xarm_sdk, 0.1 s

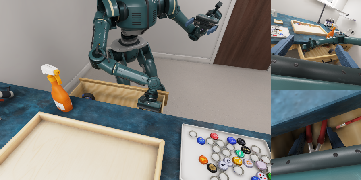R 575 -272 15, 33 -41 -85, -78 -63 0, 57. L 444 109 385, 30 -95 -7, -94 -31 11, 110. Camera 973 -559 643, -66 38 -64, 50 87 0
right.set_servo_cartesian([574.8, -271.9, 15.0, 180.0, -32.2, -51.0])
right.set_gripper_position(441)
left.set_servo_cartesian([444.2, 108.6, 385.1, 121.3, -82.3, -13.6])
left.set_gripper_position(850)

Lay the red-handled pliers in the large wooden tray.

right.set_servo_cartesian([575.2, -272.0, 15.0, 179.9, -32.2, -51.1])
right.set_gripper_position(151)
left.set_servo_cartesian([444.2, 108.6, 385.2, 121.4, -82.3, -13.6])
